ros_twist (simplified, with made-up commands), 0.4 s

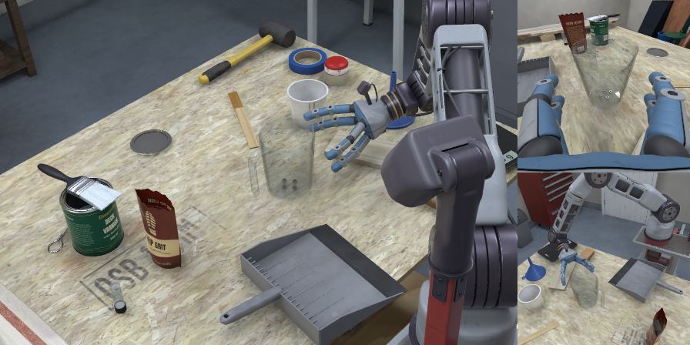R 809 -239 109, 47 83 -30, 87 -49 0, 126, tips 18 -74 147, 18 74 147, -18 74 147, -18 -74 147. Camera -113 767 1129, 58 -52 -63, -70 -71 -7

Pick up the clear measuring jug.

twist: {linear: {x: 0.062, y: 0.108, z: -0.022}, angular: {x: 0.00, y: 0.00, z: 0.00}}
gripper: {position: 0.126}
thumb: {thumb_x: 0.000, thumb_y: 0.000, thumb_z: 0.000}
index: {index_x: 0.000, index_y: 0.000, index_z: 0.000}
middle: {middle_x: 0.000, middle_y: 0.000, middle_z: 0.000}
ring: {ring_x: 0.000, ring_y: 0.000, ring_z: 0.000}
